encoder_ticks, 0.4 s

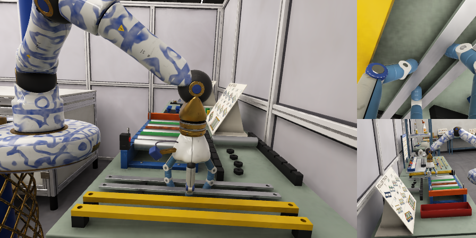R joints 49 56 42 86 -40 54 -86, 551 -189 16, 0 5 -100, -1 100 5, 54, tips 0 -6 144, 43 25 147, -43 25 147. Torso joints 570. Base. Camera 535 -666 286, -3 98 -19, 100 4 4
2607,2690,2528,3032,1592,2663,1069,54,0,-6,144,43,25,147,-43,25,147,570,0,0,2048

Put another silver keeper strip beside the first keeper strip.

2607,2690,2528,3032,1593,2663,1069,72,0,-12,144,54,30,147,-53,30,147,570,0,0,2048
